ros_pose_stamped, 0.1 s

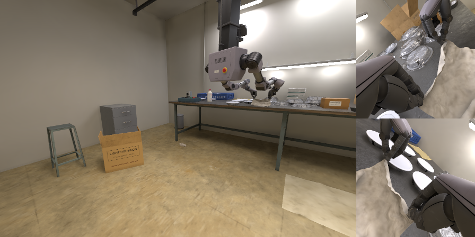R 726 -91 892, 13 14 -98, 70 69 19, 0, tips 17 52 120, 22 60 127, 5 46 121, -12 43 56, -28 40 51. L 727 98 894, 14 -14 -98, -69 70 -20, 0, tips 14 -43 125, 21 -51 126, 5 -46 124, -12 -43 55, -28 -40 50. Base. Camera -1119 -854 1037, 55 81 -21, 83 -56 -2
right_pose: {position: {x: 0.7260, y: -0.0909, z: 0.8924}, orientation: {x: 0.381, y: 0.919, z: 0.089, w: 0.035}}
right_gripper: {position: 0.0000}
right_thumb: {thumb_x: 0.0170, thumb_y: 0.0520, thumb_z: 0.1196}
right_index: {index_x: 0.0216, index_y: 0.0602, index_z: 0.1269}
right_middle: {middle_x: 0.0050, middle_y: 0.0463, middle_z: 0.1209}
right_ring: {ring_x: -0.0118, ring_y: 0.0429, ring_z: 0.0560}
right_little: {little_x: -0.0277, little_y: 0.0401, little_z: 0.0510}
left_pose: {position: {x: 0.7267, y: 0.0984, z: 0.8938}, orientation: {x: -0.378, y: 0.920, z: -0.093, w: 0.040}}
left_gripper: {position: 0.0000}
left_thumb: {thumb_x: 0.0142, thumb_y: -0.0427, thumb_z: 0.1246}
left_index: {index_x: 0.0207, index_y: -0.0512, index_z: 0.1259}
left_middle: {middle_x: 0.0050, middle_y: -0.0458, middle_z: 0.1243}
left_ring: {ring_x: -0.0118, ring_y: -0.0427, ring_z: 0.0554}
left_little: {little_x: -0.0277, little_y: -0.0399, little_z: 0.0505}
base: {forward: 0.0000, left: 0.0000, turn_left: 0.000}

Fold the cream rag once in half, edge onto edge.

right_pose: {position: {x: 0.7343, y: -0.0909, z: 0.8876}, orientation: {x: 0.382, y: 0.918, z: 0.096, w: 0.040}}
right_thumb: {thumb_x: 0.0196, thumb_y: 0.0746, thumb_z: 0.1053}
right_index: {index_x: 0.0194, index_y: 0.0349, index_z: 0.1160}
right_middle: {middle_x: 0.0050, middle_y: 0.0373, middle_z: 0.1147}
right_ring: {ring_x: -0.0117, ring_y: 0.0429, ring_z: 0.0560}
right_little: {little_x: -0.0275, little_y: 0.0402, little_z: 0.0510}
left_pose: {position: {x: 0.7341, y: 0.0978, z: 0.8878}, orientation: {x: -0.381, y: 0.918, z: -0.101, w: 0.041}}
left_thumb: {thumb_x: 0.0211, thumb_y: -0.0822, thumb_z: 0.1015}
left_index: {index_x: 0.0187, index_y: -0.0269, index_z: 0.1138}
left_middle: {middle_x: 0.0050, middle_y: -0.0300, middle_z: 0.1135}
left_ring: {ring_x: -0.0116, ring_y: -0.0426, ring_z: 0.0556}
left_little: {little_x: -0.0275, little_y: -0.0398, little_z: 0.0505}
base: {forward: 0.0001, left: -0.0001, turn_left: 0.000}
